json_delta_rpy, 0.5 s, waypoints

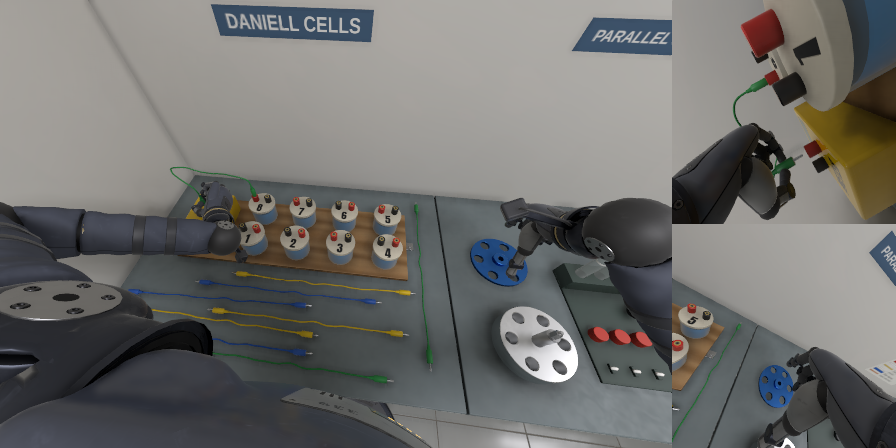R 481 -200 228, 0 0 -100, 100 0 0, 72, tips 15 -12 123, 15 106 124, 6 44 74, -10 40 67, -21 39 60. L 421 532 137, 4 97 -24, -100 5 4, 2, tips 17 -34 106, 19 -57 108, 7 -44 64, -10 -42 57, -21 -41 52. Base. Camera 119 26 644, 56 21 -80, 35 -94 0

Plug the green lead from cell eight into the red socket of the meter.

{"right": {"rotation": {"roll": -0.1, "pitch": 0.0, "yaw": 0.1}, "thumb": {"thumb_x": -0.2, "thumb_y": 0.3, "thumb_z": 0.1}, "index": {"index_x": 0.3, "index_y": 0.1, "index_z": 0.5}, "middle": {"middle_x": 0.0, "middle_y": 0.0, "middle_z": -0.1}, "ring": {"ring_x": -0.1, "ring_y": 0.2, "ring_z": -0.1}, "little": {"little_x": 0.3, "little_y": -0.1, "little_z": 0.1}}, "left": {"position": {"x": 0.1, "y": 0.0, "z": -8.8}, "rotation": {"roll": 0.1, "pitch": 0.6, "yaw": -0.1}, "grip": 0.00, "thumb": {"thumb_x": 1.0, "thumb_y": -5.0, "thumb_z": -2.0}, "index": {"index_x": 0.7, "index_y": 4.8, "index_z": -2.6}, "middle": {"middle_x": 0.0, "middle_y": -0.5, "middle_z": -0.9}, "ring": {"ring_x": 0.0, "ring_y": -1.0, "ring_z": -1.0}, "little": {"little_x": -0.1, "little_y": -0.6, "little_z": -0.4}}}
